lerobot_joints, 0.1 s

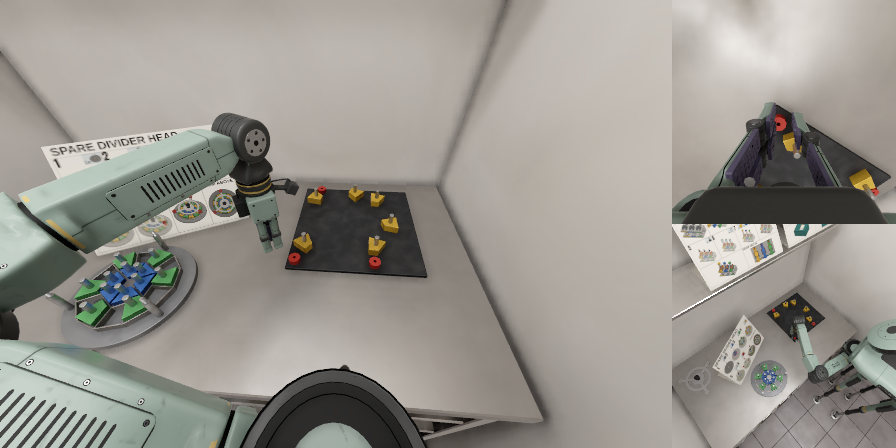R joints -83 111 76 115 65 93 26, 610 147 113, 0 1 -100, 88 47 0, 20. Torso joints 593. Base. Camera 239 -2 508, 73 -2 -68, -2 -100 0
{"j1.pos": -83.3, "j2.pos": 111.1, "j3.pos": 76.4, "j4.pos": 115.5, "j5.pos": 65.4, "j6.pos": 92.8, "j7.pos": 26.4, "grip.pos": 17, "t1.pos": 593.1, "forward.pos": 0.0, "left.pos": 0.0, "turn_left.pos": 0.0}

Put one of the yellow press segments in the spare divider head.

{"j1.pos": -75.9, "j2.pos": 110.1, "j3.pos": 75.4, "j4.pos": 116.6, "j5.pos": 65.5, "j6.pos": 93.4, "j7.pos": 17.7, "grip.pos": 17, "t1.pos": 593.4, "forward.pos": 0.0, "left.pos": 0.1, "turn_left.pos": 0.0}
